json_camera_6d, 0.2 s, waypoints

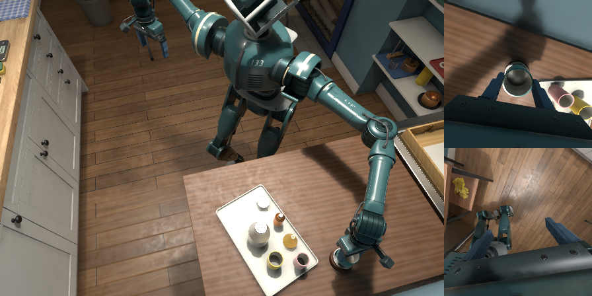R -265 -389 1111, 3 53 85, -80 -50 33, 110. L 411 341 907, 9 66 75, -95 27 -12, 57. Base. Camera 1918, -3 -53 -85
{"right": {"position": [-0.265, -0.389, 1.111], "rotation": [-0.596, 0.691, -0.408, -0.802, -0.495, 0.333], "gripper": 0.110}, "left": {"position": [0.411, 0.341, 0.907], "rotation": [0.284, 0.700, -0.655, -0.955, 0.271, -0.125], "gripper": 0.057}, "base": [0.000, 0.000, 0.000]}

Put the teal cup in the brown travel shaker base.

{"right": {"position": [-0.265, -0.389, 1.111], "rotation": [-0.596, 0.691, -0.408, -0.802, -0.495, 0.333], "gripper": 0.110}, "left": {"position": [0.411, 0.342, 0.908], "rotation": [0.283, 0.698, -0.657, -0.955, 0.269, -0.126], "gripper": 0.047}, "base": [0.000, 0.000, 0.000]}
